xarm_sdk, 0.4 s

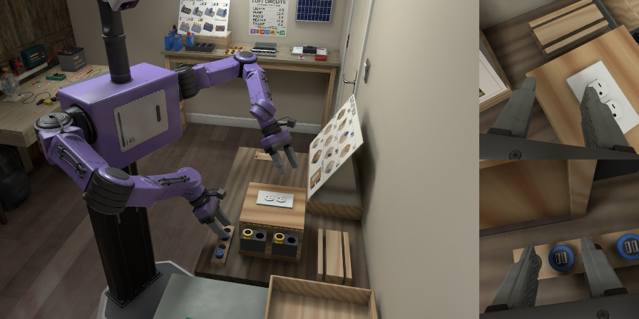R 411 49 70, 50 25 -83, 45 -89 0, 47. L 508 278 233, 63 -13 -77, -21 -98 0, 49. Base. Camera 1010 -668 934, -51 68 -54, 80 60 1
right.set_servo_cartesian([410.6, 49.5, 69.6, -179.8, -34.0, 26.6])
right.set_gripper_position(422)
left.set_servo_cartesian([507.9, 277.5, 232.9, 179.9, -40.0, -11.9])
left.set_gripper_position(447)
base.move(0.0, 0.0, 0.0)

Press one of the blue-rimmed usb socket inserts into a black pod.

right.set_servo_cartesian([415.3, 51.5, 52.3, -179.8, -34.1, 26.6])
left.set_servo_cartesian([507.6, 277.5, 232.8, 179.9, -40.0, -11.9])
